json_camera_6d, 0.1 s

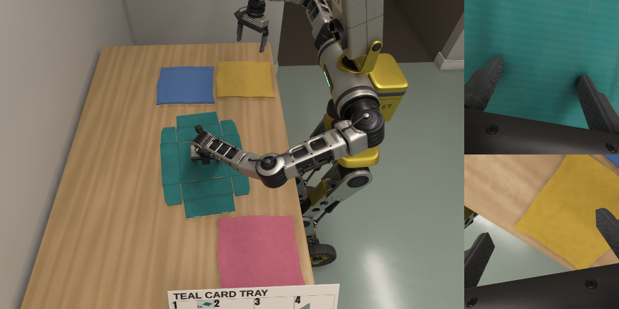R 76 -460 1429, -11 71 70, -75 -52 40, 110. L -103 22 1390, -3 32 95, 100 -7 5, 80. Base. Camera 1128, 0 -61 -79
{"right": {"position": [0.076, -0.460, 1.429], "rotation": [-0.648, 0.482, -0.589, -0.753, -0.519, 0.404], "gripper": 0.110}, "left": {"position": [-0.103, 0.022, 1.390], "rotation": [-0.078, -0.946, 0.315, 0.997, -0.065, 0.052], "gripper": 0.080}, "base": [0.000, 0.000, 0.000]}

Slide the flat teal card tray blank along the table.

{"right": {"position": [0.075, -0.460, 1.430], "rotation": [-0.648, 0.482, -0.589, -0.753, -0.519, 0.405], "gripper": 0.110}, "left": {"position": [-0.099, 0.023, 1.398], "rotation": [-0.078, -0.947, 0.312, 0.997, -0.065, 0.052], "gripper": 0.081}, "base": [0.000, 0.000, 0.000]}
